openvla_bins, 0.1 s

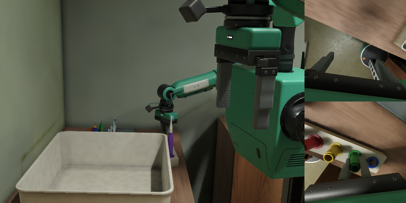R 62 162 1687, -2 97 23, -61 -19 77, 22. L 132 12 543, -2 97 23, -23 -23 95, 110. Base. Camera 606, 2 -97 -23

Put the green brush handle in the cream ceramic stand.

128 129 128 128 128 128 38 128 128 128 128 128 128 255 128 128 128
